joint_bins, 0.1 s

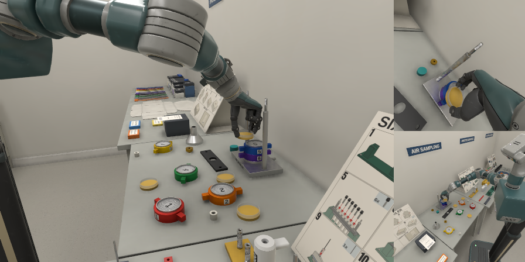R joints 65 61 -86 99 40 -54 60, 580 -290 122, -1 -7 -100, 99 -11 0, 48, tips 15 13 124, 24 76 125, 6 77 126, -10 42 56, -22 41 51. Torso joints 749. Base. Camera -11 -833 388, 56 77 -31, 80 -60 -5

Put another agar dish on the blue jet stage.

129 126 129 121 132 131 123 90 128 128 128 128 128 128 128 128 128 128 128 128 128 128 128 128 128 128 128
